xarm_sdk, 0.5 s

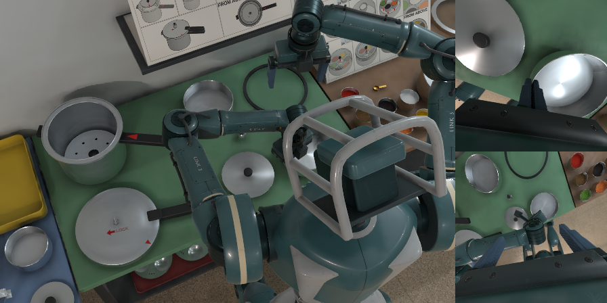R 417 6 365, 0 0 -100, 0 -100 0, 110. L 369 0 54, 0 -1 -100, 48 -88 1, 3. Base. Camera -317 295 1307, 51 -9 -86, -16 -99 0
right.set_servo_cartesian([416.7, 6.2, 365.0, 180.0, 0.0, 0.0])
right.set_gripper_position(850)
left.set_servo_cartesian([369.3, -0.3, 53.7, 179.5, 0.0, 28.9])
left.set_gripper_position(23)
base.move(0.0, 0.0, 0.0)

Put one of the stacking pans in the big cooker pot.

right.set_servo_cartesian([416.4, 6.3, 365.1, 180.0, 0.0, 0.0])
left.set_servo_cartesian([320.9, 46.4, 102.2, 179.5, -0.2, 42.4])
left.set_gripper_position(2)
